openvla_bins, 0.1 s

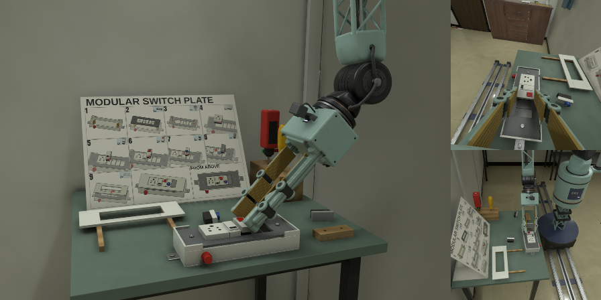R 49 119 780, -66 74 -9, -34 -19 92, 49. Camera 344, 1 -98 -20

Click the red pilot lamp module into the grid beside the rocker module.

128 131 129 129 128 128 55
